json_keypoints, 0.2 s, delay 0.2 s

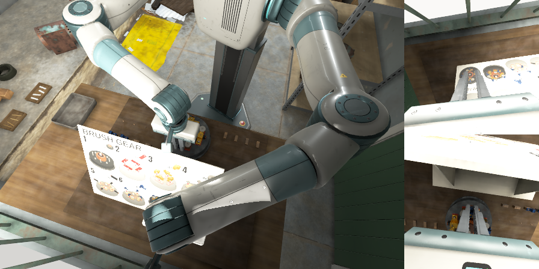R 561 138 122, 1 0 -100, 32 -95 1, 11. L 750 300 165, 0 0 -100, 32 -95 0, 20. Base. Camera 729 333 746, -37 -23 -90, -59 81 3
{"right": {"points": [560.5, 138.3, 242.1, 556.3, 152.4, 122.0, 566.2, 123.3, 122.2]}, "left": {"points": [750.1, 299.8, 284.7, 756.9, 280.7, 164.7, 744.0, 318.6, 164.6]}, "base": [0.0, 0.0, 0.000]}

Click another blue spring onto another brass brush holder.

{"right": {"points": [560.6, 137.5, 238.6, 558.1, 146.7, 118.6, 564.5, 127.8, 118.7]}, "left": {"points": [750.0, 300.0, 284.6, 756.8, 280.9, 164.7, 743.9, 318.8, 164.6]}}
